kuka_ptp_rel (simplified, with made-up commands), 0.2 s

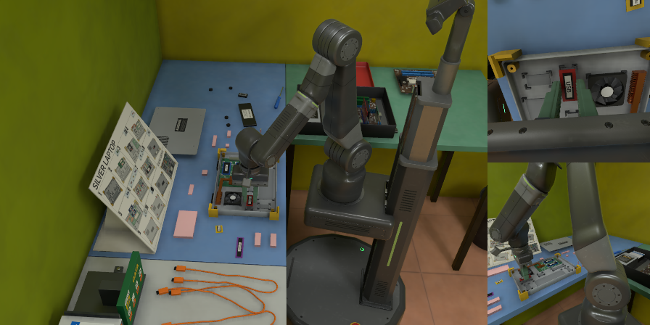R joints -48 22 111 0 46 128, 342 210 43, 1 0 -100, 98 18 1, 20. Torso joints 373. Base. Camera 95 1314 1151, 18 -74 -65, -97 -24 0

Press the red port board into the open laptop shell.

PTP_REL {A1 -0.06, A2 0.09, A3 -0.01, A4 0.00, A5 -0.08, A6 0.06}
GRIP(0.0)
